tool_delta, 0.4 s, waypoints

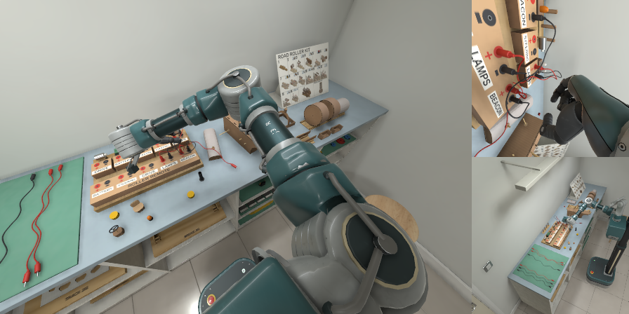R -229 443 454, 65 59 47, -65 11 75, 12, tips 18 28 107, 17 67 108, 6 43 73, -10 40 63, -22 40 57. Base. Head -36 52. Camera 1398, 0 79 62, 100 0 0

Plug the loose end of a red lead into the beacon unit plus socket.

R441479499483515454501t500500500i500499500m500500502r500500503l500500501 B500500500 E500500
